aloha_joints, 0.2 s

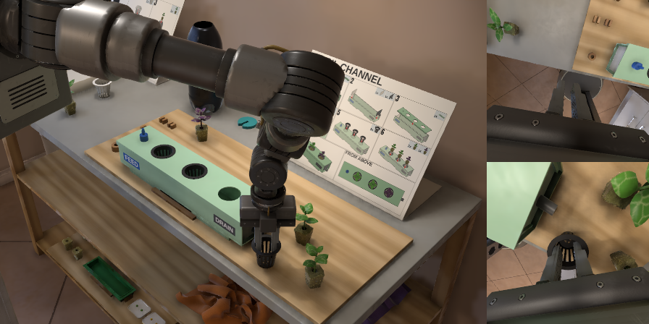R joints 74 74 -123 110 -44 -19 -96, 308 -493 861, 0 0 -100, 58 -81 0, 21. L joints 107 23 -122 125 -60 -1 -2, 420 179 1054, 0 0 -100, -17 -99 0, 13. Torso joints 878. Base. Camera -425 -947 1682, 67 47 -57, 58 -82 0
[1.871, 0.404, -2.128, 2.186, -1.056, -0.015, -0.039, 0.12, 1.286, 1.286, -2.145, 1.916, -0.773, -0.334, -1.676, 0.19, 0.878, 0.000, 0.000, 0.000]

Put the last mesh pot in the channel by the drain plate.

[1.871, 0.404, -2.128, 2.186, -1.056, -0.015, -0.039, 0.12, 1.302, 1.297, -2.140, 1.931, -0.795, -0.333, -1.670, 0.20, 0.878, 0.000, 0.000, 0.001]
